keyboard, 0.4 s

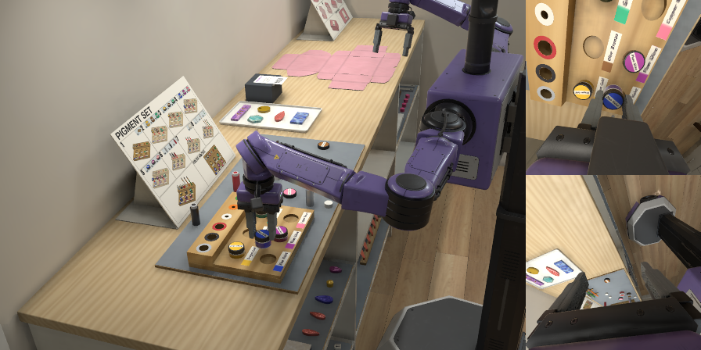R 389 648 1947, -21 92 -33, 84 0 -54, 94. L -51 794 1136, 0 100 0, 97 0 -23, 37. Base. Camera 885, -3 49 87, 100 6 0

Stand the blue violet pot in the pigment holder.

L> d4 f5 s9 q1 x37
